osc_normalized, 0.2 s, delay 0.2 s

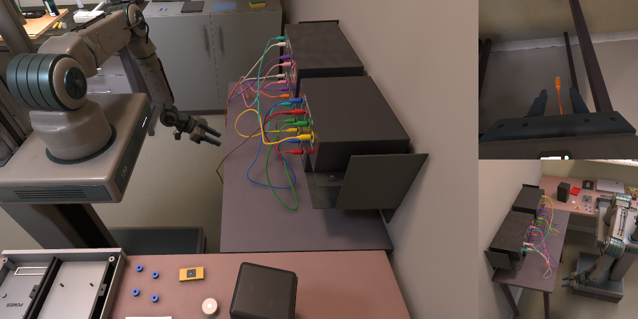R 338 393 627, 78 7 -62, -6 100 4, 44. Base. Camera 476 -540 1427, -4 71 -70, 100 1 -4

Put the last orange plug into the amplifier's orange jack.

[0.001, 0.002, -0.002, 0.000, 0.000, 0.000, 0.20, 0.000, 0.000, 0.000]
